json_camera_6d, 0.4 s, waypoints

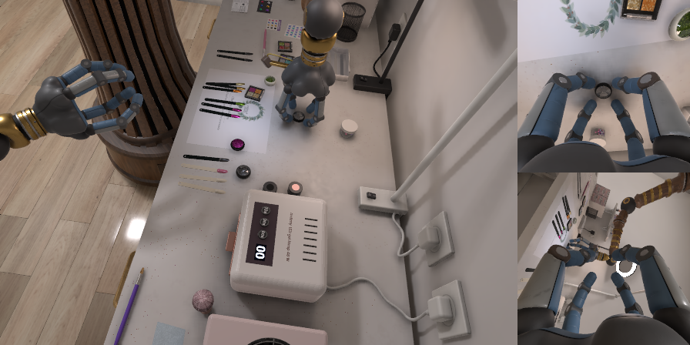R -287 -188 713, 79 -48 37, 31 -21 -93, 50, tips 0 -35 179, 35 0 179, 0 35 179, -35 0 179. L 115 -168 918, -6 54 84, -50 -74 44, 49, tips 0 34 179, 34 0 178, 0 -34 179, -35 0 179. Camera 1442, 7 -54 -84
{"right": {"position": [-0.287, -0.188, 0.713], "rotation": [-0.524, -0.851, 0.019, 0.308, -0.211, -0.928], "gripper": 0.050, "thumb": [0.000, -0.035, 0.179], "index": [0.035, 0.000, 0.179], "middle": [0.000, 0.035, 0.179], "ring": [-0.035, 0.000, 0.179]}, "left": {"position": [0.115, -0.168, 0.918], "rotation": [-0.862, 0.395, -0.319, -0.503, -0.744, 0.440], "gripper": 0.049, "thumb": [0.000, 0.034, 0.179], "index": [0.034, 0.000, 0.178], "middle": [0.000, -0.034, 0.179], "ring": [-0.035, 0.000, 0.179]}}

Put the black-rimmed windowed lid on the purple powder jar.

{"right": {"position": [-0.287, -0.188, 0.713], "rotation": [-0.521, -0.853, 0.015, 0.315, -0.209, -0.926], "gripper": 0.050, "thumb": [0.000, -0.035, 0.179], "index": [0.035, 0.000, 0.178], "middle": [0.000, 0.035, 0.179], "ring": [-0.035, 0.000, 0.178]}, "left": {"position": [0.113, -0.168, 0.919], "rotation": [-0.861, 0.393, -0.321, -0.503, -0.745, 0.438], "gripper": 0.038, "thumb": [0.000, 0.026, 0.179], "index": [0.027, 0.000, 0.178], "middle": [0.000, -0.026, 0.179], "ring": [-0.027, 0.000, 0.179]}}
